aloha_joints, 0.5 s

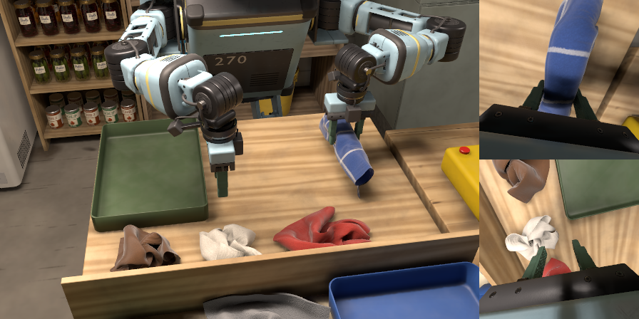R joints 126 15 -84 55 91 -100 -50, 647 -139 144, 0 -1 -100, -100 0 0, 51. L joints 121 45 -86 114 94 -94 68, 462 189 86, -1 -1 -100, 3 100 -1, 52. Torso joints 369. Base. Camera 1441 -201 832, -78 10 -62, 14 99 -1
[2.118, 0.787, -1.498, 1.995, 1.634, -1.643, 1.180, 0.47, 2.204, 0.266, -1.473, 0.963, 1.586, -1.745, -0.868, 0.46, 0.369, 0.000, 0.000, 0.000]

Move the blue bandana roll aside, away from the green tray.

[2.048, 0.920, -1.520, 2.023, 1.562, -1.599, 1.101, 0.42, 2.204, 0.267, -1.473, 0.964, 1.586, -1.745, -0.868, 0.46, 0.369, 0.000, 0.000, 0.000]
